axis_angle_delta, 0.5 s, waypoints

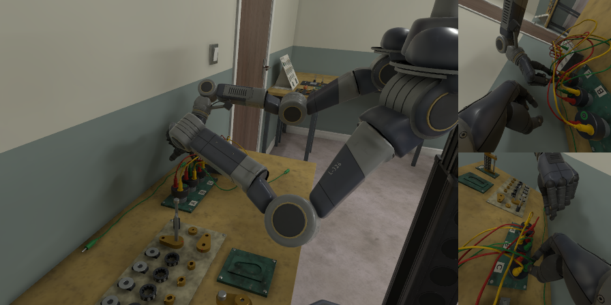R 633 -53 898, -10 4 -99, 24 97 1, 0, tips 15 38 124, 16 55 125, 7 45 64, -10 42 57, -22 41 52. L 641 72 957, 56 -19 -80, -15 94 -32, 8, tips 15 -30 124, 15 -63 125, 7 -44 74, -10 -40 66, -22 -39 59. Base. Camera 232 800 1333, 28 -87 -40, -94 -33 6

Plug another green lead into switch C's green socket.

right position: -0.6 -0.1 -1.8; rotation: -0.73 0.68 -0.08 0.1; gripper: 0.0; thumb: 0.1 0.7 -0.2; index: 0.2 -0.8 -0.3; middle: 0.0 0.0 0.0; ring: 0.0 0.0 0.0; little: 0.0 0.0 0.0
left position: 0.0 0.0 0.0; rotation: -0.86 0.42 0.30 0.1; thumb: 0.0 0.0 0.0; index: 0.0 0.0 0.0; middle: 0.0 0.0 0.0; ring: 0.0 0.0 -0.1; little: 0.1 0.0 -0.1
base: 0.0 0.0 0.0
